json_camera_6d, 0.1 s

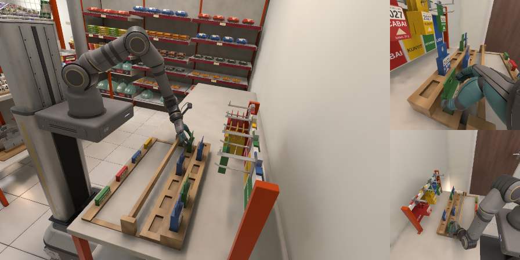R -20 50 871, 60 76 24, -23 45 -86, 45, tips 13 10 104, 18 68 105, 4 68 105. Base. Camera 1313, 11 -87 -48
{"arm": {"position": [-0.020, 0.050, 0.871], "rotation": [0.765, -0.467, -0.443, -0.227, 0.449, -0.864], "gripper": 0.045, "thumb": [0.013, 0.010, 0.104], "index": [0.018, 0.068, 0.105], "middle": [0.004, 0.068, 0.105]}, "base": [0.000, 0.000, 0.000]}

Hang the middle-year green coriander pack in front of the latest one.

{"arm": {"position": [-0.019, 0.035, 0.862], "rotation": [0.765, -0.467, -0.443, -0.227, 0.449, -0.864], "gripper": 0.030, "thumb": [0.014, 0.022, 0.103], "index": [0.018, 0.062, 0.104], "middle": [0.004, 0.063, 0.104]}, "base": [0.000, 0.000, 0.000]}
